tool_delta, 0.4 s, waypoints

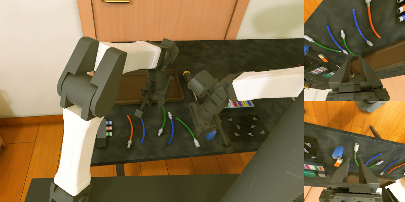R 212 637 467, -8 95 31, -97 0 -25, 27. L 47 595 549, 13 94 30, -94 2 34, 29. Camera 701, 4 72 69, 100 -6 0

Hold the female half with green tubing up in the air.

R516504547500499500500 L500500500
